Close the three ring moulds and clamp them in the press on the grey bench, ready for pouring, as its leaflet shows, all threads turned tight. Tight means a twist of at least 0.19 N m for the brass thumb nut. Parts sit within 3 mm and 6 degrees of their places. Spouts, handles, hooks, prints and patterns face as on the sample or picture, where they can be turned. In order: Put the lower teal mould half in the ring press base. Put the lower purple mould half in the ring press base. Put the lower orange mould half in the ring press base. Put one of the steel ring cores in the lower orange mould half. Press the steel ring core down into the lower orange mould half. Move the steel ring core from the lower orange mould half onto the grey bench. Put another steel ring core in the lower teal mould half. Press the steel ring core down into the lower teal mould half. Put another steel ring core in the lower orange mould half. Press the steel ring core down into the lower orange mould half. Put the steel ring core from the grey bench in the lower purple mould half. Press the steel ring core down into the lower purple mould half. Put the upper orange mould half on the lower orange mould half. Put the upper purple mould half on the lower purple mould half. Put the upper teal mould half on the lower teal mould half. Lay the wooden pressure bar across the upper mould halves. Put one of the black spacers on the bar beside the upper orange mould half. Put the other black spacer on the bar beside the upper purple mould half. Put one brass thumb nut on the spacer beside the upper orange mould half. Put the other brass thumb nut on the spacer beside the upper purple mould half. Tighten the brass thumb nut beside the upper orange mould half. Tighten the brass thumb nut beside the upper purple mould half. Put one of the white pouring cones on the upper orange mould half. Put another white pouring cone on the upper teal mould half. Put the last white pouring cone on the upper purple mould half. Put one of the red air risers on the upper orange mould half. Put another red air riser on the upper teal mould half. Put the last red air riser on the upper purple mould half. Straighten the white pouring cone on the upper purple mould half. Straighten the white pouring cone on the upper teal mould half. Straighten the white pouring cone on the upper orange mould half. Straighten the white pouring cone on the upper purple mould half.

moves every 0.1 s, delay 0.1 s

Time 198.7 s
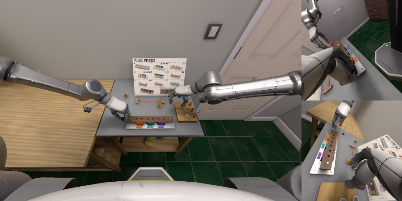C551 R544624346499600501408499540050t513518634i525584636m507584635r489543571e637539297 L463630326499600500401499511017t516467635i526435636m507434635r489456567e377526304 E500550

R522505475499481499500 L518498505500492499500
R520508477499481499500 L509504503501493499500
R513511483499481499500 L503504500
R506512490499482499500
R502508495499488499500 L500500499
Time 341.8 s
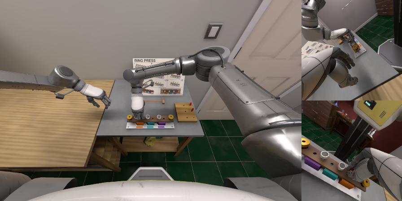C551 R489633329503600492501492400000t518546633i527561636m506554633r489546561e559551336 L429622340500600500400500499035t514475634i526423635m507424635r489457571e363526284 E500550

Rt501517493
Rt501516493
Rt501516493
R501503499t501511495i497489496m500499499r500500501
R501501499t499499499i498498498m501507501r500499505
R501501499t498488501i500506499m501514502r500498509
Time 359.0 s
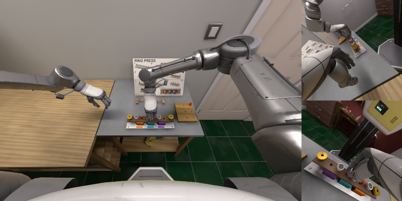C551 R506630329501600500500500400000t518546633i526559635m507557633r489547560e576542335 L429622340500600500400500499035t514475634i526423635m507424635r489457571e363526284 E500550

R501492498t499500500r500499502
R504488499500497500500t499496501i500502500m500504501r500498503e498492500
R507486501500492500500t498491501i501508501m500508501r500498507
R516490506500488500500t498487501i501511501m500511501r500497508
R527495511500486500500t498489500i500509500r500499507
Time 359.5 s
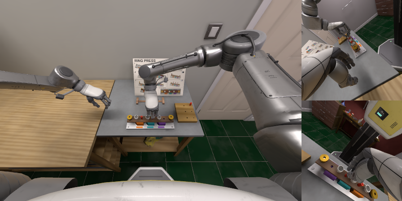C551 R508625330501600500508500400006t517541634i526563635m507563635r489544566e576538334 L429622340500600500400500499035t514475634i526423635m507424635r489457571e363526284 E500550

R538499516500485500500t499493500e517498496
R546501519500485500500e518498496
R549502521500485500500e521501495
R550504521501484500500e522501494
R550505521501484499500e520501494
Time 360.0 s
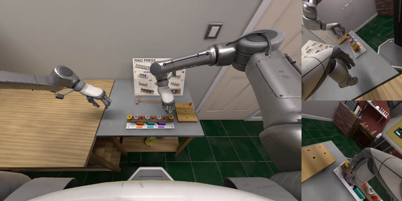C551 R530625340500600499536500407022t515532634i525569635m507570636r489544571e586537332 L429622340500600500400500499035t514475634i526423635m507424635r489457571e363525284 E500550

R550504522501485499500e519501494
R550504522501485499500e520502493
R550504521501484499500e521504492
R550505521500484499500e519504492
R547506520501485499500e516503493
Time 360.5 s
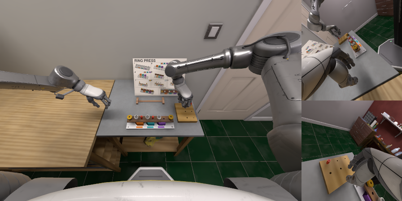C551 R556627352500600500561500421022t515532634i525569635m507570636r489544571e599537327 L429622340500600500400500499035t514475634i526423635m507424635r489457571e363526284 E500550

R540507517501485499500e513503494
R532508513501485499500
R521510508501486499500
R510511504501489500500
R504507501501494500500
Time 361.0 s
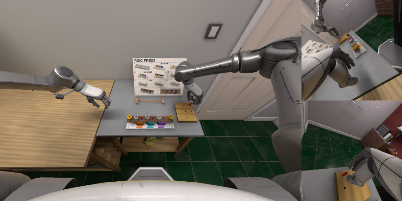C551 R573632360500600500580500440022t515532634i525569635m507570636r489544571e606539324 L429622340500600500400500499035t514475634i526423635m507424635r489457571e362526284 E500550

hold
hold
R500506499
R501513499500499500500
R501513499
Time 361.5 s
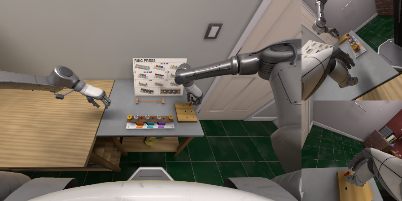C551 R573635360500600500582500443022t515532634i525569635m507570636r489544571e607541324 L429622340500600500400500499035t514475634i526423635m507424635r489457571e363526284 E500550

R500508499t500501500i500499500m500498500
R500504499t501505500i500496500m500495500
R501502499m500495500
Ri500496500m500495500
Rt501503500i500495500m500494500
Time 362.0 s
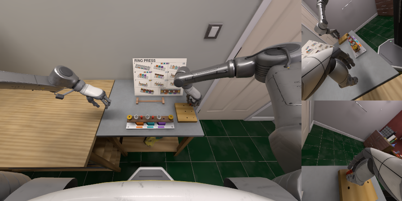C551 R573639360500600500582500443014t516536634i525566635m507565636r489544571e606544324 L429622340500600500400500499035t514475634i526423635m507424635r489457571e363526284 E500550

Rt500503500m500495500
Rt500503500i500495500m500494499
Rt501503500i500495500m500494499
R501498499t500499500i500499500m500499500
R501493499t500505498i499499499m500499499r500500499
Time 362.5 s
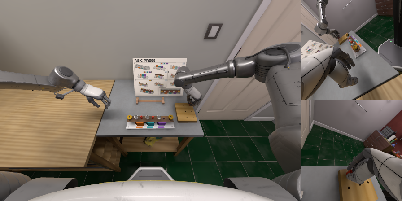C551 R573639360500600500582500443005t516538634i526560636m507558635r489544571e606544324 L429622340500600500400500499035t514475634i526423635m507424635r489457571e362526284 E500550

R500487499t501510497i499498498m500498498r500500497
R499478497500504500500t501511497i499496498m500497498
R496472495500509500500t501509497r500500497e499483499
R487472491500514500500t500507498i499494498m500496498r500500497
R478475485500516500500t500507498r500500497
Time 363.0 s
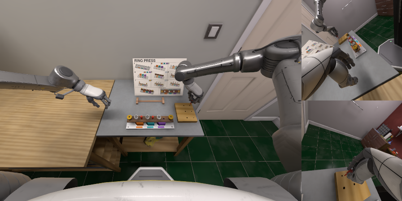C551 R572629359500600501577500436003t517540633i526562635m507558635r489544568e607538323 L429622340500600500400500499035t514475634i526423635m507424635r489457571e362526284 E500550

R468480479500517501500t500507498r500500497
R461485475499518501500t500508498r500501497e486493506
R457490473499518500500t500508498r500501497e480495509
R455493471499517500500t500508498m499497499r500501497e480498509
R456494471499517501500t500508498e482499508
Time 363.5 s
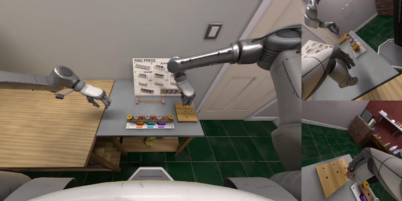C551 R552620347501600501553500415003t517540634i526561635m507557634r489545563e601532325 L429622340500600500400500499035t514475634i526423635m507424635r489457571e362526284 E500550

R457495471499518501500t500508498r500501498e483499507
R457496472499518501500t500508498e483501507
R459497474499518501500t500508497r500502499e484501506
R466500477499518501500t500508497
R474504482500517501500t500508497
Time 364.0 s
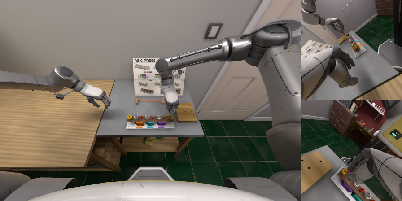C551 R529618333501600500522500403003t517540634i526561635m506557635r489546560e592531329 L429622340500600500400500499035t514475634i526423635m507424635r489457571e363525284 E500550

R484508488500515501500t500508497
R493510493500513502500t500508497
R498507497t500507497
R500502499500502501500t499506498m500499499
Rt499504499i499496499m501500500r500499501
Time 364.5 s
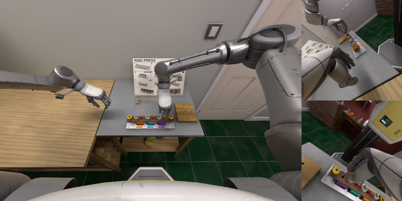C551 R523622329500600501501501400003t517540633i526561635m506557634r489547560e592533329 L429622340500600500400500499035t514475634i526423635m507424635r489457571e362526284 E500550

Rt499505499
R501500499t499505499
R501504499499500500500t499506499m500499500
R501509499497500499500t499506498
R500511500497500499500t499506498i499495498m500498499
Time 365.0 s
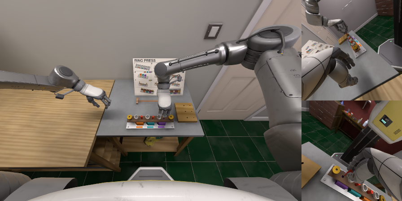C551 R523623329500600499501499400004t517540634i526561635m507558635r489546561e592534330 L429622340500600500400500499035t514475634i526423635m507424635r489457571e363526284 E500550

R500511500498500500500t499507498m500497499e494509503
R500509499499500500500t499507498i499494498e496507502
R501507499t499507498e496506502
R501506499t500507498
R501505499t500508498
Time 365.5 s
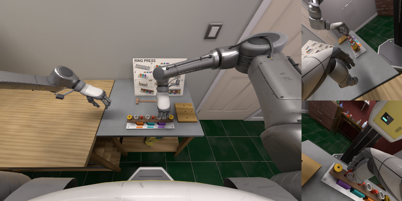C551 R523629329501600496501496400003t517540634i526561635m507557635r489546561e590539331 L429622340500600500400500499035t514475634i526423635m507424635r489457571e363526284 E500550

R501504499t500508498r500500499
R501504499t500508498
Rt500509497
Rt500509497i499494498m499497499
Rt500509497
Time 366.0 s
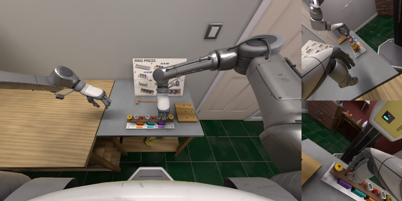C551 R523630329501600496501496400002t517540634i526561635m507557635r489546560e589540331 L429622340500600500400500499035t514475634i526423635m507424635r489457571e363526284 E500550

Rt500509497
Rt500510497i498493498
R501503499t500514495i498491497m500495497
R501504499t500514495
R501506499t500515495i498490497
R502507499t500514495m500496498
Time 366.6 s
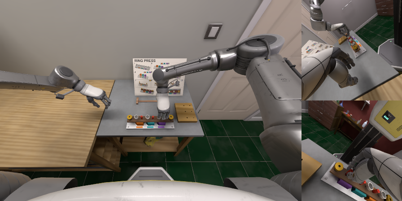C551 R523631329501600496501496400000t517541634i526561635m506555634r489546560e589540331 L429622340500600500400500499035t514475634i526423635m507424635r489457571e363526284 E500550

R502508499t500514495i497490496
R501509500t500513496i497489496r500501500
R501508500t500512496
R501506499t500512496m500497499
Rt500513495
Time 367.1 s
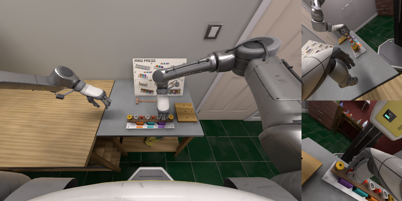C551 R523633329501600496501496400000t517543633i527561636m507555634r489547560e589542332 L429622340500600500400500499035t514475634i526423635m507424635r489457571e363526284 E500550

Rt500513495
Rt500509497i497491497m500498499
R501502499t500503499i499497499m500499499
R501500499t500499500i500500499m500500499
Ri500501500m500501500
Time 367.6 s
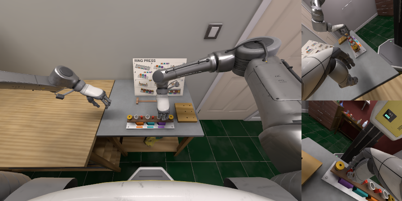C551 R523633329501600496501496400001t517542633i527562636m507555634r489547560e589542332 L429622340500600500400500499035t514475634i526423635m507424635r489457571e363526284 E500550

Rt500499500m500501500
R502500499t500499500i500501500m500501500
R502498499t499497500i500502500m500504500
R501494499t499492500i500506499m500511500r500499503
R501490499t499492501i499507499m500515501r500497507e498492500
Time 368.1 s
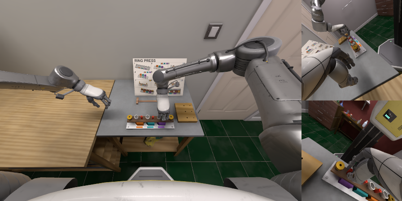C551 R523632329501600496501496400006t517539633i527565636m507558634r489547560e589542331 L429622340500600500400500499035t514475634i526423635m507424635r489457571e363526284 E500550

R501487499t499495501i498505499r500497507
R501487499i499501500m500504501r500498507
R501490499m500499500r500499505
R501493499
Ri500499500m500498500
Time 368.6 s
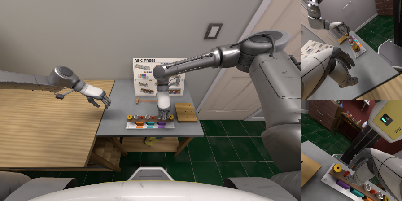C551 R523626329501600496501496400021t516533634i526570635m507570635r489543570e590538331 L429622340500600500400500499035t514475634i526423635m507424635r489457571e363526284 E500550

hold
hold
R502501497502501501500t501504500i500498500m500498500
R503502495504501501500t501505500i500496500m500496500
Rt501505500
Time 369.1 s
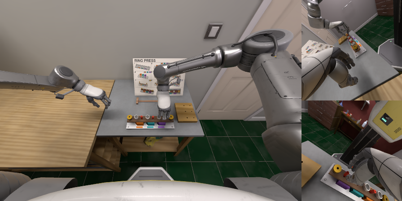C551 R523626329501600498500498400017t516535634i526568635m507568635r489543571e591537330 L429622340500600500400500499035t514475634i526423635m507424635r489457571e363526284 E500550

R502501498t501505500i500496500m500496500
R501502499t501504500i500496500m500496500
R501502500i500496500m500496500
R501502499t500500499i499500500m500501500
R501503499t500505498i499498499m500498499
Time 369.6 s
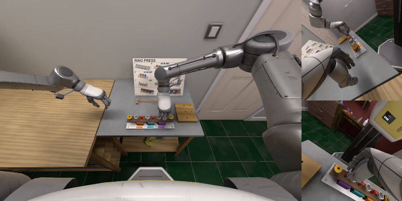C551 R523628328500600500500500400005t517541634i526562635m507561635r489543571e592537330 L429622340500600500400500499035t514475634i526423635m507424635r489457571e363526284 E500550

R501504499t500501500i500499500m500499500
R500503499i500499500m500499500
R500502500t500505498i500498499m500498499r500500498
R500503501t500503499i500498499r500500497
R500504500t500503499m500498499r500500497
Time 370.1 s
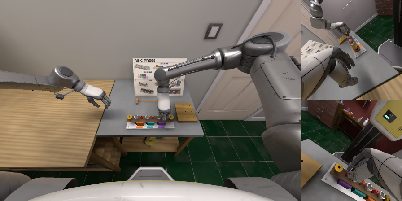C551 R523629329501600500500500400000t518545633i525561635m507560634r489543570e591538330 L429622340500600500400500499035t514475634i526423635m507424635r489457571e363526284 E500550

R500505499t500502500r500501497
R501506499t500502500i499497500
R501507500t500502500
Rt500502499
hold
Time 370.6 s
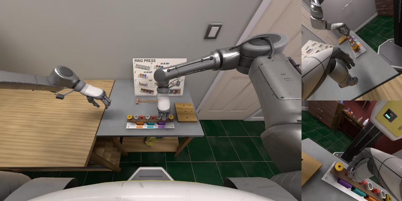C551 R523630329501600500500500400000t518546633i526562635m507559634r489544566e591539331 L429622340500600500400500499035t514475634i526423635m507424635r489457571e363526284 E500550

R502506499
hold
R501505499
R501502499
R501499499
R501495498e499496500
